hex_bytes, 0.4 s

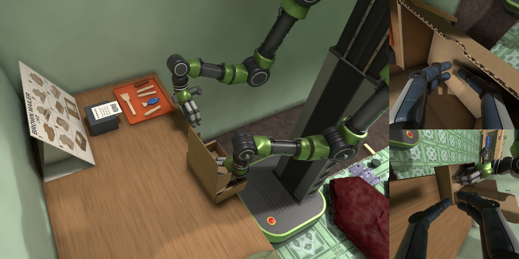R 41 891 800, 41 57 -71, 29 -82 -49, 10, tips 0 -14 146, 12 14 147, -12 13 147. L 137 992 640, -48 80 35, 65 59 -47, 12, tips 0 15 146, 12 -13 147, -12 -14 147. Base. Camera 1019, 4 76 65, 100 -5 0

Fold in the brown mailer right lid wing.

6457936E77FD821802EB18008008008008008008008008007147727E27E36EC698B23800800800800800800800800800800800800
